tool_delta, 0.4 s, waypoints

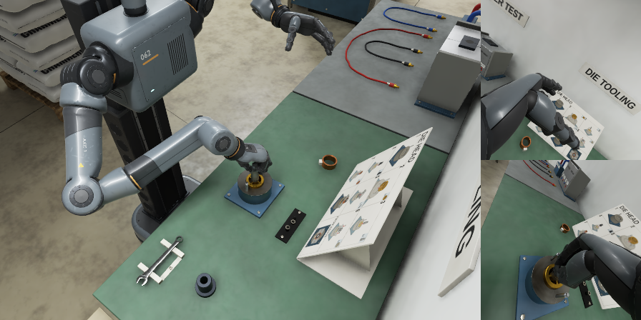R 18 813 662, 1 100 0, 94 -1 33, 1, tips 23 43 119, 24 54 121, 6 66 124, -13 42 57. L 179 512 861, 7 26 -96, -100 3 -6, 96, tips 17 13 122, 29 -106 123, 6 -107 125, -18 -107 121. Base. Camera 918, -2 76 65, 100 3 0

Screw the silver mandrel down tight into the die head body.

R492500501500499504499t500523489i499489496m500477491r500501499 L500499504500500500500 B500500501
